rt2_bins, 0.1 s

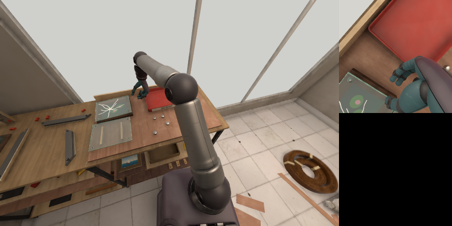R 587 341 116, -24 70 -68, 21 -64 -74, 29, tips 15 25 125, 23 69 126, 6 69 125, -10 40 66, -21 39 60. Base. Camera 19 151 609, 64 -3 -77, -5 -100 0

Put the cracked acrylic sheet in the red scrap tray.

0 127 131 121 128 128 128 205 128 128 128 128 128 128 128 128 128 128 128 127 128 128 128 128 128 128
